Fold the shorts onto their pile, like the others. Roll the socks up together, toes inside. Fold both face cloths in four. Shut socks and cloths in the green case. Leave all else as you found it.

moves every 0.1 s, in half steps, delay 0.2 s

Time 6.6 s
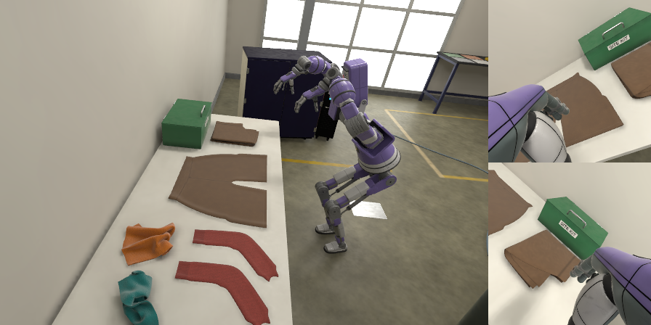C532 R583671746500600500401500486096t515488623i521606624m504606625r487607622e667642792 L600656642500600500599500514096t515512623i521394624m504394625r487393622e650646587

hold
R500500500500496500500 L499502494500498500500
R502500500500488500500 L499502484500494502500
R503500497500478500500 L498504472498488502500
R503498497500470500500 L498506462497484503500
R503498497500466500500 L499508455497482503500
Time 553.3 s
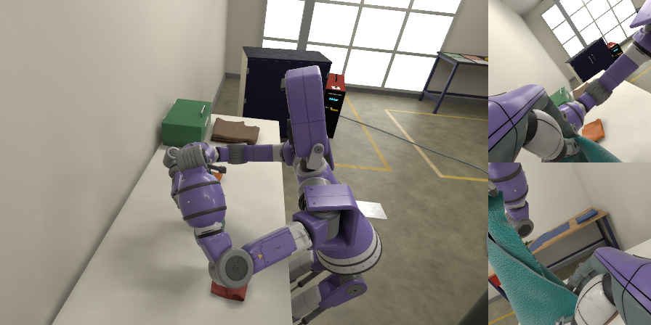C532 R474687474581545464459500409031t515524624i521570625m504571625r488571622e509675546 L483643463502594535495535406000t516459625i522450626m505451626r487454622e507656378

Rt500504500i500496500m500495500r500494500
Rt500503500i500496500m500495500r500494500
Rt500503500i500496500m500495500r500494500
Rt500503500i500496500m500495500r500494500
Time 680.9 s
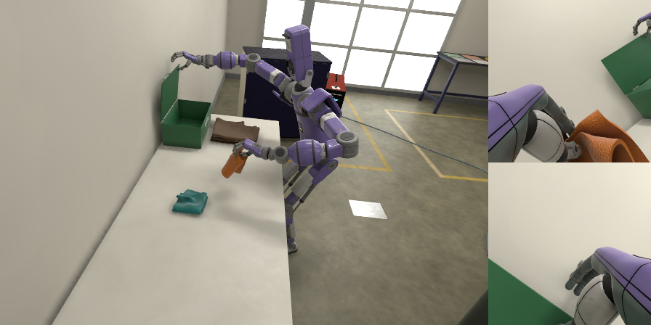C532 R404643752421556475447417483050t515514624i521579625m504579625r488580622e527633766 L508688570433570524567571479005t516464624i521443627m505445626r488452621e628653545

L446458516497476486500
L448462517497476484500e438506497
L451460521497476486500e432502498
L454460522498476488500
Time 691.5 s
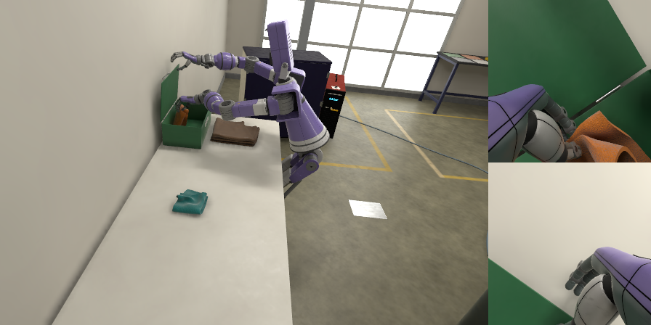C532 R404643751421556474447417483050t515514624i521579625m504579625r488580622e525641786 L413708725450587502586550496005t516464625i523444626m505446626r488452621e494672656

hold
hold
hold
hold
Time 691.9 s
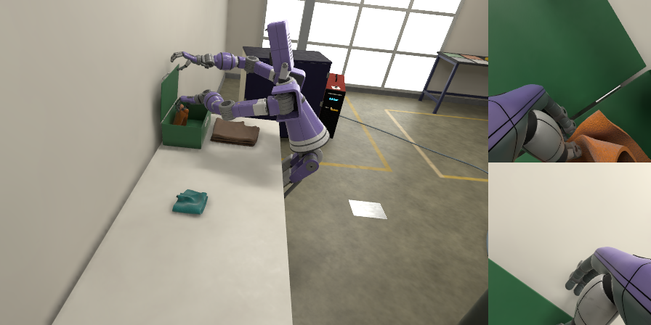C532 R404643751421556474447417483050t515514624i521579625m504579625r488580622e525641786 L413708725450587502586550496005t516464625i523444626m505446626r488452621e494672656

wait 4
L500508500
L500518500499500496500
L502526502500500492500
L506528501500498490500
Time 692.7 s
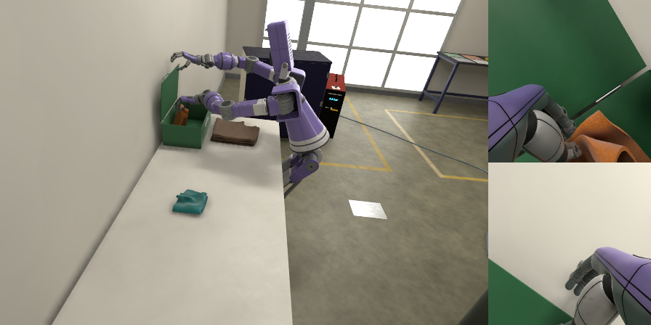C532 R404643751421556474447417483050t515514624i521579625m504579625r488580622e525641786 L413708725450587502586550496005t516464625i523444626m505446626r488452621e494673656

L516526499499500486500
L524520499499500484500
L528512498500500482500
L531512500500500482500
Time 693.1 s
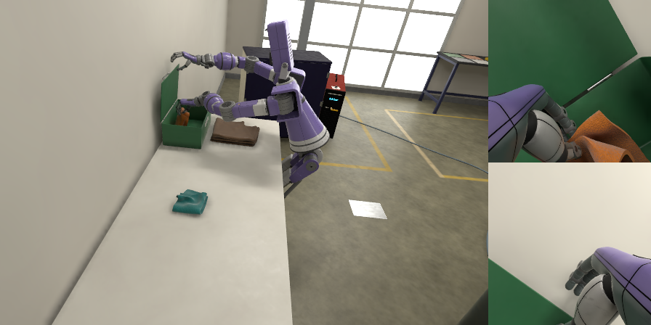C532 R404643751421556474447417483050t515514624i521579625m504579625r488580622e525641786 L415714725457590502590543496005t516465625i523444626m505446626r488452621e495674657

L528514498498500480500t504461480m500512494
L528518498498500480500e497494497
L526518499500500480500
L522518497500500480500
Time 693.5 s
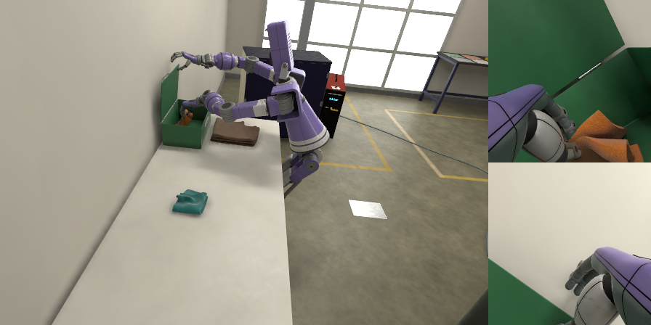C532 R404643751421556474447417483050t515514624i521579625m504579625r488580622e525641786 L421717725469595502595531496005t516465625i523445626m505446626r488452621e495675656

L520518500498500480500
L516516501498500482500
L512512499499500486500
L508510498500500490500
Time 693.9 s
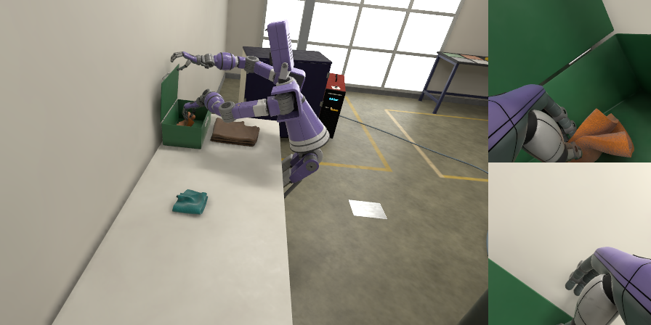C532 R404643751421556474447417483050t515514624i521579625m504579625r488580622e525641786 L427721725482598501598518495005t516465625i523445626m505446626r488452621e494674656

hold
hold
hold
hold
